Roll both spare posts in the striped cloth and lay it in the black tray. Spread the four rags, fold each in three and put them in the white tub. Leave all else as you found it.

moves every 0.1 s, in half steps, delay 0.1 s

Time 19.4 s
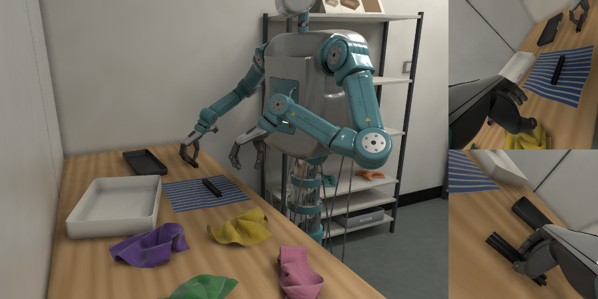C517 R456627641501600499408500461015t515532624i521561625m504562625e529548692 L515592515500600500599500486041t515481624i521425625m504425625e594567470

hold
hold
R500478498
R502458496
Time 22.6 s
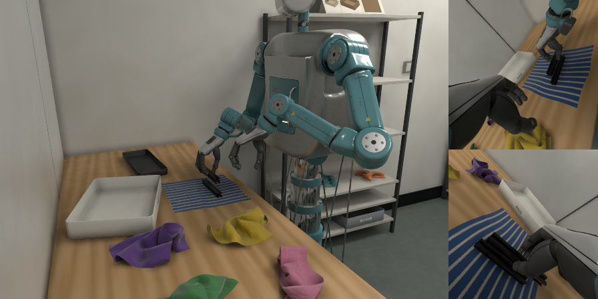C517 R482614561501600499408500461015t514532624i520561625m504562625e529582639 L515592515500600500599500486041t515481624i521425625m504425625e594566470

R505528488
R502518496
R500514502
R500512502
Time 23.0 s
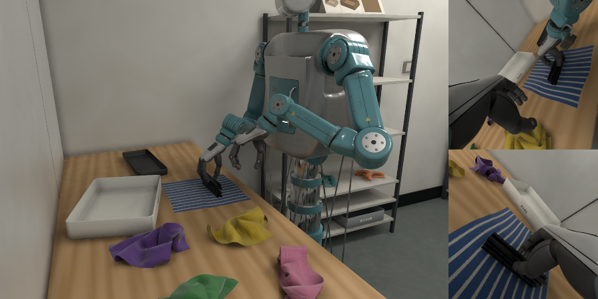C517 R483620558501600499408500461015t514532624i520561625m504562625e530582637 L515592515500600500599500486041t515481624i521425625m504425625e594566470

R500508502
hold
hold
hold
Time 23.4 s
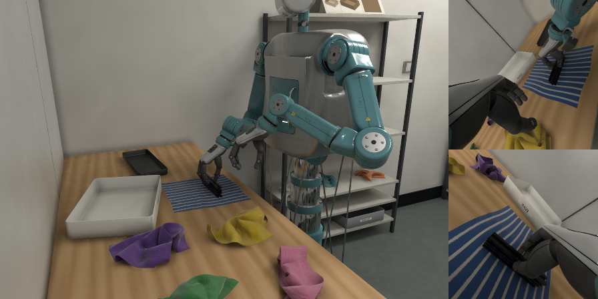C517 R483622559501600499408500461015t514532624i520561625m504562625e530582637 L515592515500600500599500486041t515481624i521425625m504425625e594566470

Rt501510497i500493498m500497499
Rt501500500i500499500m500499500
Rt500499500i500501500m500501500
Rt500499500i500502500m500502500
Rt500499500i500502500m500503500
Rt500498500i500503500m500503500
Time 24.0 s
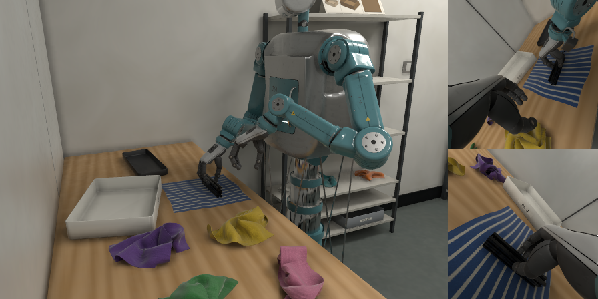C517 R483621559501600499408500461019t515529624i520563626m504563626e530582638 L515592515500600500599500486041t515481624i521425625m504425625e594566470

Rt500492500i500508500m500508500
Ri500508500
hold
hold
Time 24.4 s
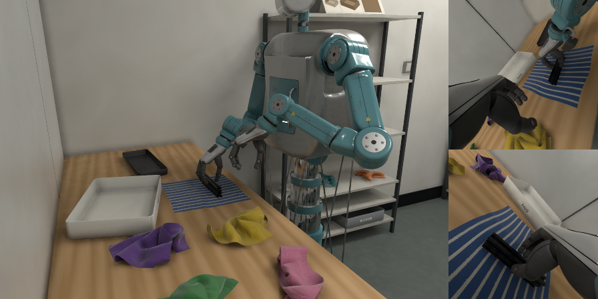C517 R483621559500600499408500461031t515524625i521570626m504570626e530582638 L515592515500600500599500486041t515481624i521425625m504425625e594566470

hold
Rm501501500
R500492500 L500504504500498500500t500499500
R500476502 L497512512500494500500t500494500i500503500m500501500
R498462504 L495518520500490500500t500499500i500499500m500499500
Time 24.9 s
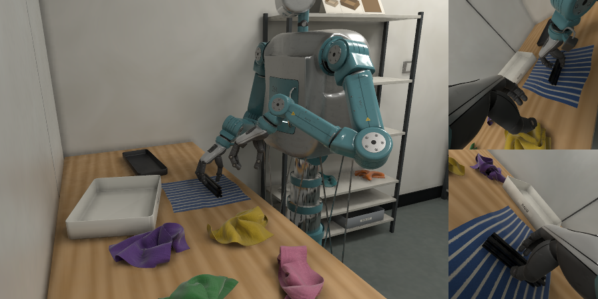C517 R483621559501600499408500461036t515521624i521572626m504572626e530582637 L515592515500600500599500487041t515481624i521425625m504425625e594567470

R498458506 L495520524500488500500t500495500i500503500m500502500
R501466510m500499500 L495522526500488500500t500500501i500501500
R501478514 L495526528500488500500t500498500m500501500
R503490522t500501500i501499500 L496528530500486500500t500493499i500505500m500502500
